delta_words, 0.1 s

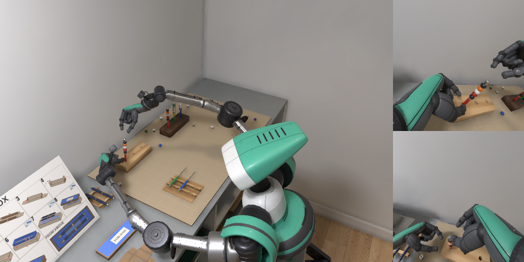R -309 882 1238, -31 81 -50, -85 0 52, 10, tips 15 29 124, 15 65 125, 6 43 74, -10 40 66, -22 39 59. L -338 991 1167, 45 50 74, 86 0 -51, 11, tips 15 -28 124, 15 -65 125, 6 -43 74, -9 -40 66, -22 -39 60. Base. Camera 1092, 0 58 81, 100 -1 0

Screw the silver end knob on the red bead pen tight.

R right 0 open 1t500500500i500499499m500500500r500500500l500500500 L right 1 down 5 away 10 open 1t500500500i499500500m500500499r500500500l500500500 B500500500
